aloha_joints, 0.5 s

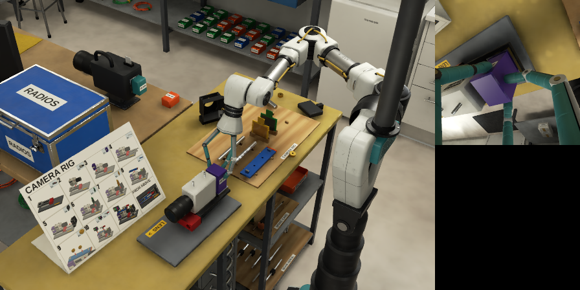R joints 94 30 -95 125 89 -67 -112, 439 87 127, -1 32 -95, -89 -44 -14, 36, tips 0 -33 199, -1 1 193, -32 20 199. Torso joints 402. Base. Camera -291 1144 1300, 44 -63 -64, -81 -58 1
[1.637, 0.519, -1.652, 2.189, 1.545, -1.176, -1.949, 0.20, 0.000, -0.033, 0.199, -0.001, 0.001, 0.193, -0.032, 0.020, 0.199, 0.402, 0.000, 0.000, 0.000]

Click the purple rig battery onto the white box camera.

[1.612, 0.515, -1.674, 2.181, 1.514, -1.165, -1.950, 0.12, -0.001, -0.006, 0.192, -0.014, -0.008, 0.186, 0.004, -0.002, 0.188, 0.401, 0.000, 0.000, 0.000]
